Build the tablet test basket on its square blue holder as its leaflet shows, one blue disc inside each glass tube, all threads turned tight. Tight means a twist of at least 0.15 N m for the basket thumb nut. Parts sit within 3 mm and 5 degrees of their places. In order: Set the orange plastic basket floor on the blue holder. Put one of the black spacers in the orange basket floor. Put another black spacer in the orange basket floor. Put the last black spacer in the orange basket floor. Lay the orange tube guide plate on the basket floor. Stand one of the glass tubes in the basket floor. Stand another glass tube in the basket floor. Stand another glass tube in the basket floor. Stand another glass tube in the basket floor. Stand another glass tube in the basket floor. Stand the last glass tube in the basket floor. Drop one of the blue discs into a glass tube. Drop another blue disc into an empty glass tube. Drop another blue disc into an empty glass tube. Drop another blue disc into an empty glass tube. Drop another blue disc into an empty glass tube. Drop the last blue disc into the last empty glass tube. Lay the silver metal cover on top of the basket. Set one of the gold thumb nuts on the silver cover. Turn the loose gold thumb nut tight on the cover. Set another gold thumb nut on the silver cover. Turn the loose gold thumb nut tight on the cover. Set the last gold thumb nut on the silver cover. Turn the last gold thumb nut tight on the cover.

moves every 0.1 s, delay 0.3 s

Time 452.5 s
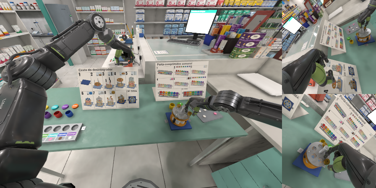C541 R576608334500600501493499600002t500534624i529557625m507545569r490541563l478540556e630549253 L482557378501600500413501452016t517475607i517431608m507456574r490459566l479461560e420536312

R500500499t509506499i495494497
Rt510506498i495494497
Rt510507498i494494497
Rt510507497i494493497
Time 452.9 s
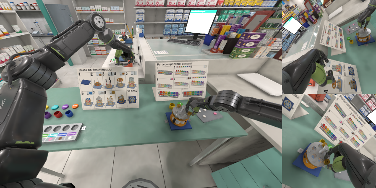C541 R576608334500600501493499600002t503534625i527557626m507545569r490541563l478540556e630549253 L482557378501600500413501452016t517475607i517431608m507456574r490459566l479461560e420536312

Rt510508497i495492497
Rt509509497i497491497
Rt504500500i497500500
Rt502498500i498503500
